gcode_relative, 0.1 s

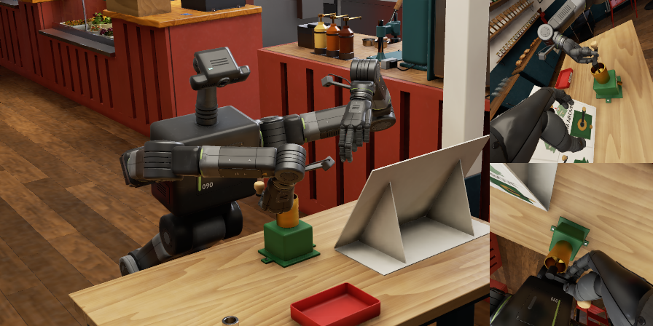R 417 -25 1032, -95 27 -15, 14 -5 -99, 2, tips 15 38 125, 24 56 126, 6 56 126, -10 40 66, -22 39 59. L 428 222 1083, 0 0 -100, -58 82 0, 69, tips 15 -5 125, 23 -89 126, 6 -89 125, -10 -40 66, -21 -39 60. Base. Camera 1904 -1037 1736, -80 50 -33, 55 84 -6

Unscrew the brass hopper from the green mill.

T1 G91 G1 X0.0 Y0.0 Z1.4 A0.0 B0.0 C0.0 S0.0
T1 M100 (thumb) 3.2 14.9 -13.2
T1 M100 (index) -2.0 -8.0 -5.1
T1 M100 (middle) -0.9 -7.8 -6.5
T1 M100 (ring) 0.0 -1.0 -1.0
T2 G91 G1 X-0.6 Y0.0 Z0.3 A0.0 B0.0 C-9.2 S69.5
